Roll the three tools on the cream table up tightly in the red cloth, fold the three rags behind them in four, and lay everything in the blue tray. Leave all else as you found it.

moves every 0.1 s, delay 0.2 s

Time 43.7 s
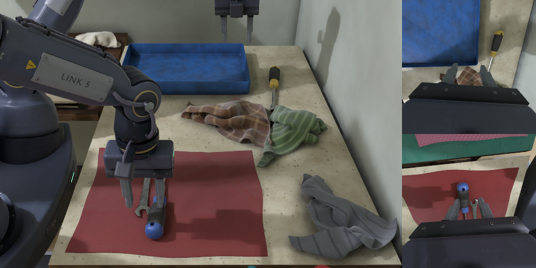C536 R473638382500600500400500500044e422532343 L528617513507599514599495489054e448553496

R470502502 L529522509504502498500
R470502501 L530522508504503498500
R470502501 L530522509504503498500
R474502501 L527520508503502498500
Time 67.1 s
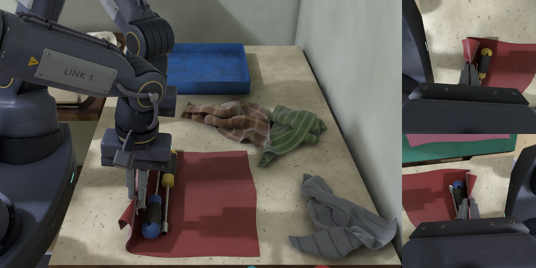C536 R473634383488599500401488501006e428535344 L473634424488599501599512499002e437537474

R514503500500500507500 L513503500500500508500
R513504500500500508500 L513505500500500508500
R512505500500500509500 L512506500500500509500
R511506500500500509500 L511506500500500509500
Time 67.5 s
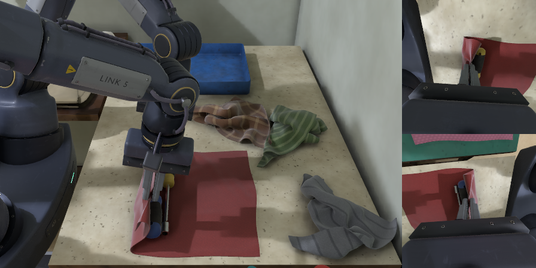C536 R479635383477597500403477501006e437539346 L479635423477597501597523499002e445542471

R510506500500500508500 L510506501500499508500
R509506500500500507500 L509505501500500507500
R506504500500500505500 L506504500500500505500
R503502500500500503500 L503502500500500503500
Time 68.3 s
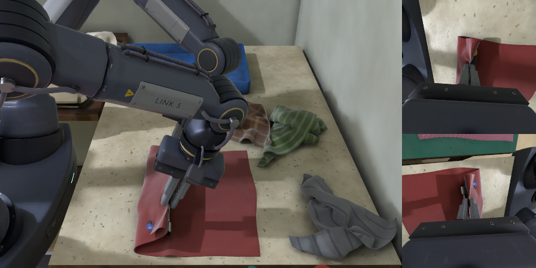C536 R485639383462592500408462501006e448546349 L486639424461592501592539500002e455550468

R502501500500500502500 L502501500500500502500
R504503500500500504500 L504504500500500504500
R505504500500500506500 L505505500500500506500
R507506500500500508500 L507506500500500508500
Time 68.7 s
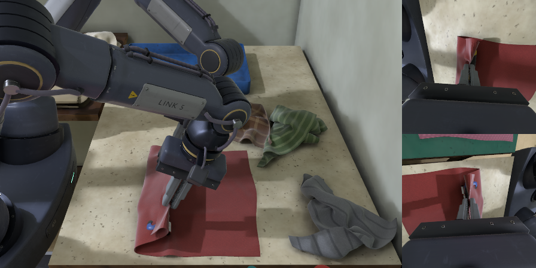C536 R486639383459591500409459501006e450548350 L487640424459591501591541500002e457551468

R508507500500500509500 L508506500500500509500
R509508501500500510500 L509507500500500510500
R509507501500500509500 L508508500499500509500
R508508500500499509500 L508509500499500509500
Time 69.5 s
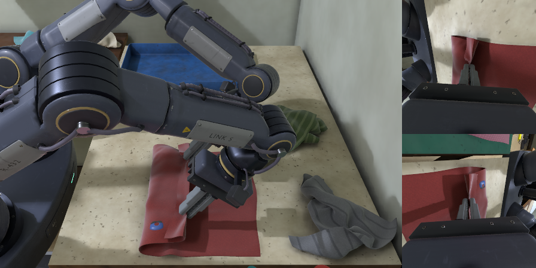C536 R494646383438578501422438501006e466564355 L494646423438578500578562499002e470568462

R504507500500500504500 L504507500500500505500
R502505500500500503500 L502505500
R501503500 L501503500500500502500
hold
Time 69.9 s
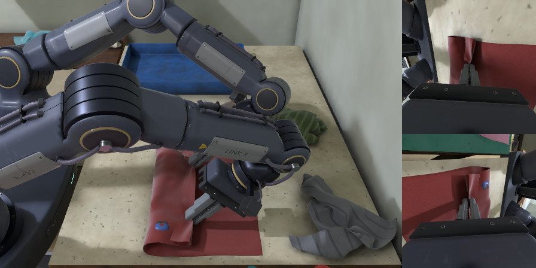C536 R496649383432573501427432501006e470571357 L496650423432574500574568499002e474575460

hold
hold
R501498501500500500515 L501498500501500499514
R502496501500500500510 L502496500
R503495501 L503495500
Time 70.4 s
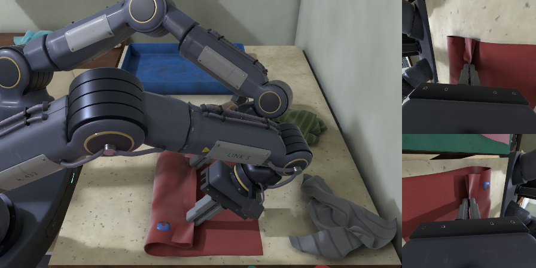C536 R496650383432573501427432501006e471572357 L496650423432573500573568499002e474576459

R503494500500499499500 L502494501
R503494500 L503493501500500499500
R503492500500500498500 L503492500500500498500
R503492500500500497500 L504492500500500498500
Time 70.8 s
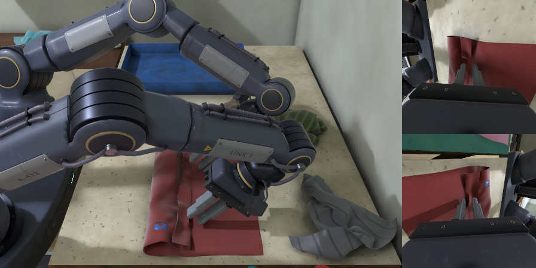C536 R498648383432573500427432500016e471572357 L498648423432574501574568500016e474576459

R504492500500500497500 L504492500500500498500
R504492501500500498500 L504492500500500497500
R504493500500500498500 L503493500
R502495500 L502495500
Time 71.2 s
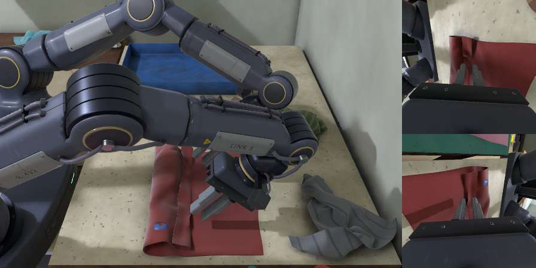C536 R500645383435576500424435500016e470570358 L500645423434576501576566500016e473574459

L500498500500500499500
hold
hold
R498499500500500499540 L498499500500500499540
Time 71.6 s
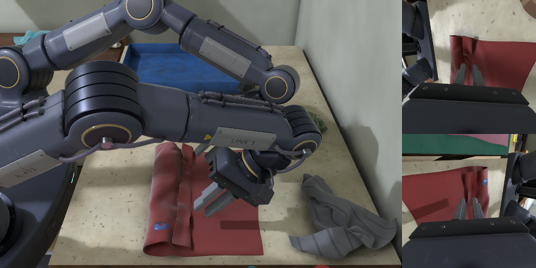C536 R501643383436577500423436500016e470570358 L501643423436577501577564500016e473574459

R497498500500500497540 L497498500500500497540
R495495501500500494540 L496496499500500495540
R493493501500500492540 L494494498499500492540
R492492501500500490540 L492492497499500490540
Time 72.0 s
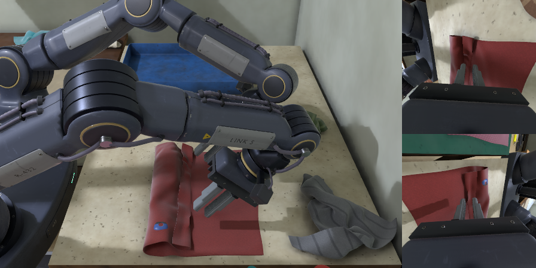C536 R500643383438578500422438500020e468567357 L500643423438579501579562500016e471571460

R492492501500501488540 L491491497500500488540
R492492502500501487540 L492491496500500488540
R491492501500500488530 L492491496500500488540
R491492501500500488500 L492492497500500488531
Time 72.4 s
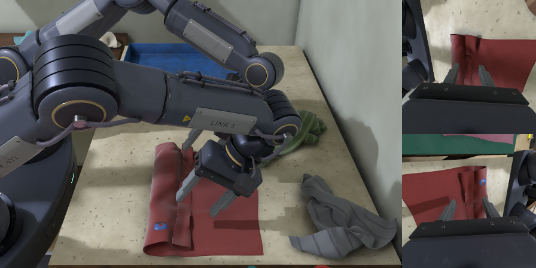C536 R497640384450587500413450501077e460556354 L497640422450587501587550499062e464560463

R491492501500500487500 L491493497500500487500
R490494501500500487500 L490495498499500487500
R489496501500500486500 L489496499499500487500
R489498500500500486500 L489498500500500487500
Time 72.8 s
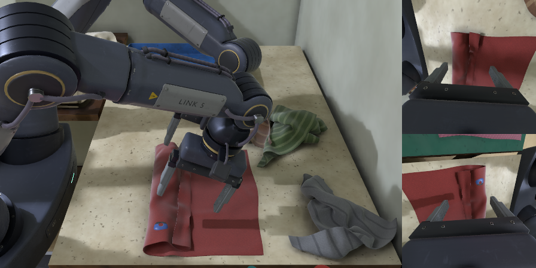C536 R494638384466594500406466501100e450547351 L494638420466594500594534499100e456551466

R489499500500500486500 L488498500500500486500
R488499500500500487500 L488499500500500486500
R488499500500500486500 L489499500500500486500
R488498500500500486500 L489499500500500486500
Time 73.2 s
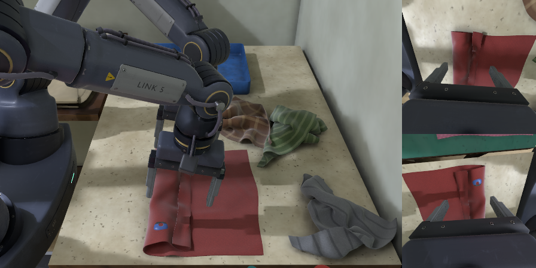C536 R490637384485599500401485501100e439539348 L490637420485599500599515499100e446543469

R489498501500500487500 L488498500500500486500
R490498500500500488500 L489498500500500487500
R491499500500500489500 L491498500500500489500
R493499500500500492500 L494499501500500493500
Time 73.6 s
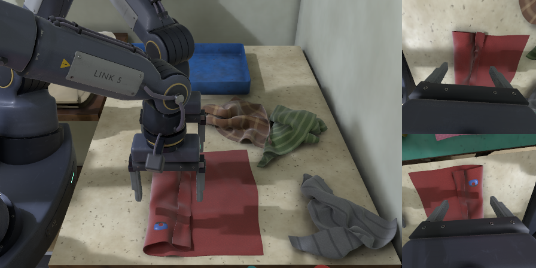C536 R485637384505600500400505501100e428535346 L485637420505600500600495499100e436537470

R495499500500500495500 L495499501500500495500
hold
hold
hold
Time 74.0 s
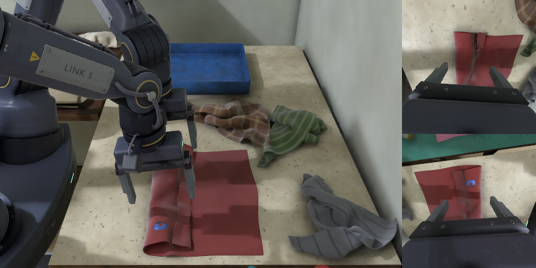C536 R483637384515599500401515501100e424533345 L483636420515599500599485499100e433535471

R499500500500500500460 L499500500500500501460
R498500500500500501460 L499501500500500501460
R497501499500500502460 L498502500500500502460
R496503499500500504500 L498503500500500504500
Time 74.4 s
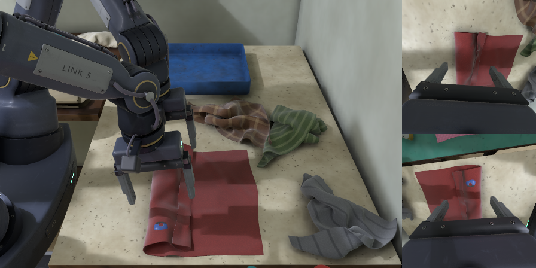C536 R483637384514599500401514501100e424533345 L483637420514599500599486499100e433535471

R496504498500500505500 L498504500500499505500
R496504498500499505460 L498505501500499505460
R496505498500499505460 L498505501500500505460
R496505498500500505460 L498505500500500505460
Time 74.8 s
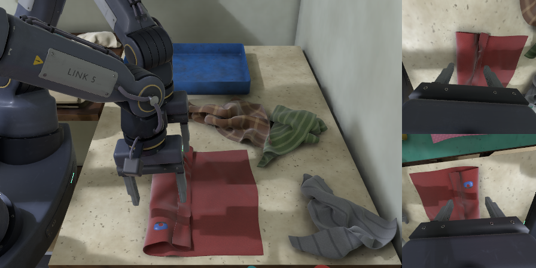C536 R481638383508600500400508501061e426534345 L483638421508600500600492500060e436536470

R497506499500500504460 L498506500500500504460
R498506499500500503464 L498507501500500503460
R499507500500500502500 L499507501500500502468
R499506500500500502500 L500506500500500502500
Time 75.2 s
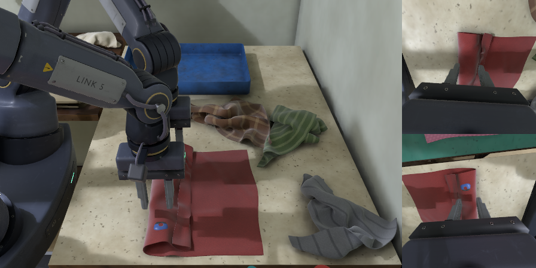C536 R480641383502600500400502500020e429535345 L482641421502600500600498500030e439538470

R499504500 L499504500
R499502500 L499502500
hold
R499500500
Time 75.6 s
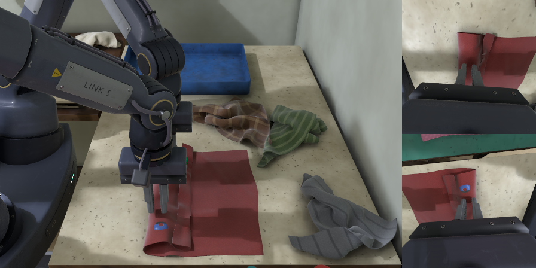C536 R480643383500600500400500500013e431536346 L482643421500600500600500500013e441539469

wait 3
R499500500 L499501500
R499501500
R499502500 L499502500
hold
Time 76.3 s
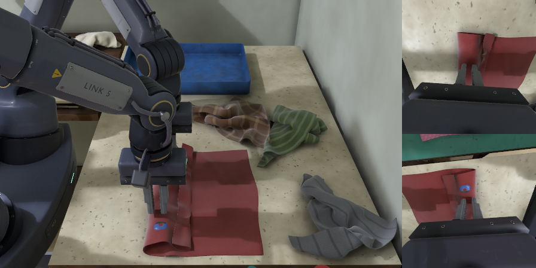C536 R480643383500600500400500500013e431536346 L482644421500600500600500500013e441539469

R500501500 L499502501
R500501500
R499502500 L499502500
hold
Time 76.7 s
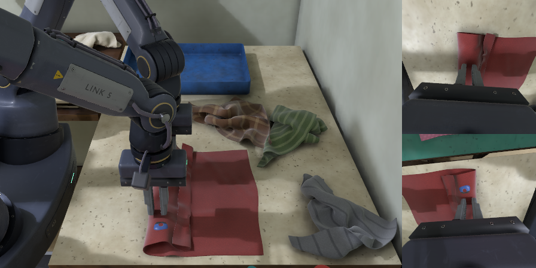C536 R481644383500600500400500500013e432536346 L482645421500600500600500500013e441539469

hold
hold
R500500501
L500501500
R499501500
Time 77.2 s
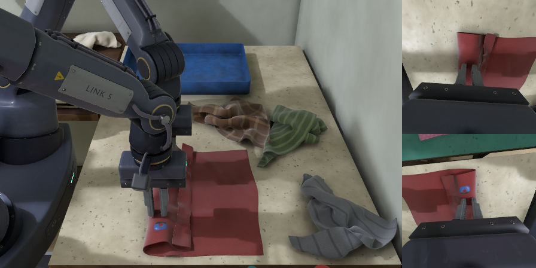C536 R480645383500600500400500500013e432536346 L482645421500600500600500500013e441539469

R499501500 L499502501
R499502500
L499502500
R500502500 L501502500
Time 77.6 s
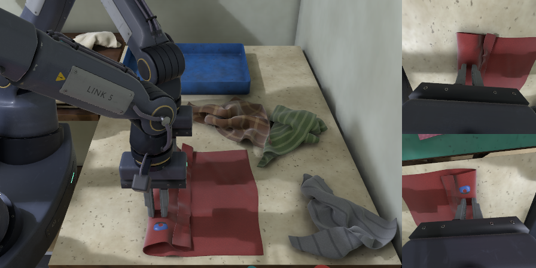C536 R481645383500600500400500500013e433536346 L482646421500600500600500500013e442540468

R502502500 L502502500
R504501500 L504502500
R505501501 L505502500
R505501500 L505501500
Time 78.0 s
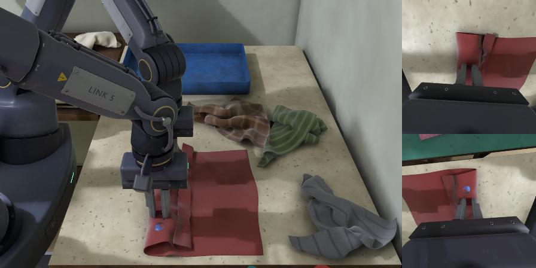C536 R482646383501600500400501500013e433537346 L483646421500600500600500500013e443540468

R505501500 L505501500
R505501500 L505501500
R505501500 L505501500
R505501500 L505501500
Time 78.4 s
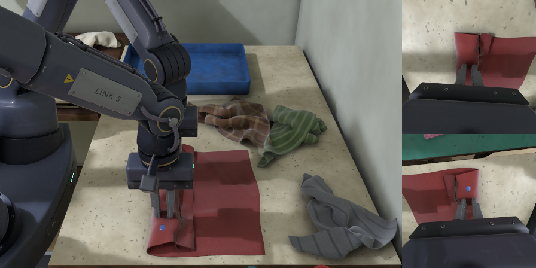C536 R484646383500600500400500500013e435537347 L486646421500600500600500500013e444541468

R506501500 L505501500
R506501501 L505501500
R505501501 L505501500
R505501500 L505501501
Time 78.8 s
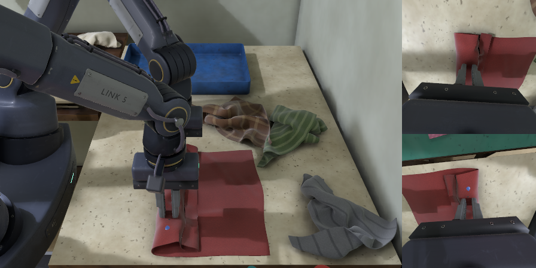C536 R486646383500600500400500500013e436538347 L488646420500600500600500500013e445542468

R506501500 L506501501
R506501500 L506501500
R505501500 L506501500
R505501500 L505501500
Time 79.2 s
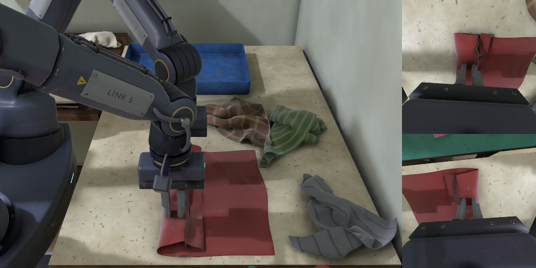C536 R489646383500600500400500500013e438539347 L491646421500600500600500500013e446542467

R505501500 L505501500
R505501500 L505501500
R505501500 L505501501
R506501500 L505501501
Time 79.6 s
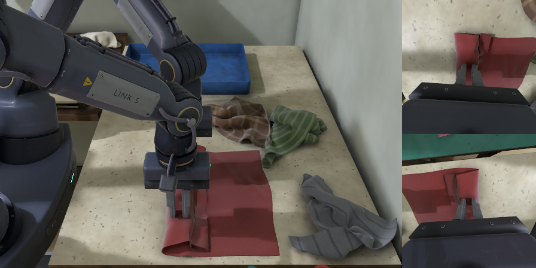C536 R491646383500600500400500500013e439540348 L493646420500600500600500500013e447543467

R506501500 L505501500
R506501500 L506501500
R505501500 L506501500
R505501500 L505501500
